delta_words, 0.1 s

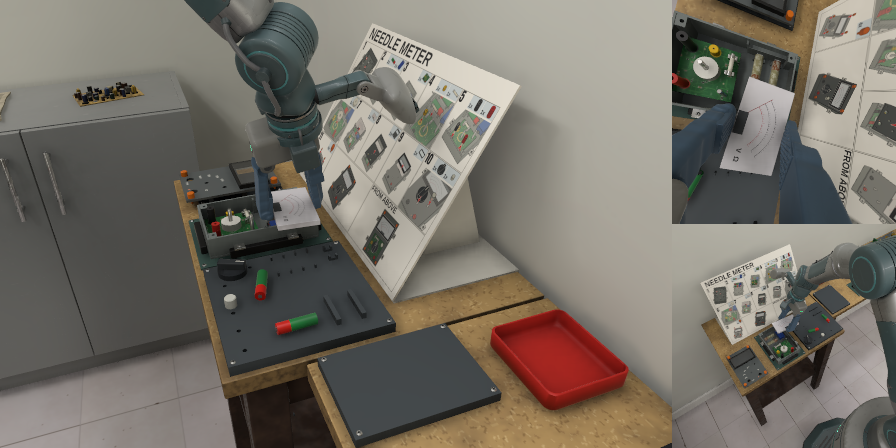R -47 363 704, 8 92 38, 95 -18 24, 58. Base. Camera 431, -1 50 86, 100 3 0

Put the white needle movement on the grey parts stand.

R right 21 up 1 near 47 cw 4 close 3 B500500500
